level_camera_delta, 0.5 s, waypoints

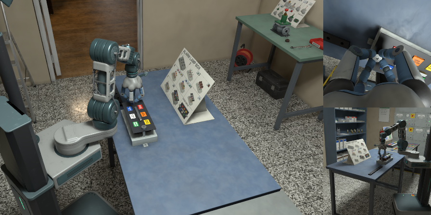R -130 937 1314, 0 100 0, -4 0 -100, 18, tips 0 -17 156, 18 0 157, 0 20 157, -19 0 157. Base. Camera 1045, 2 60 80, 100 -3 0

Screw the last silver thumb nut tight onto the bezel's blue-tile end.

R500499500500500500510t500495500i505500500m500505500r494500500 B500500500
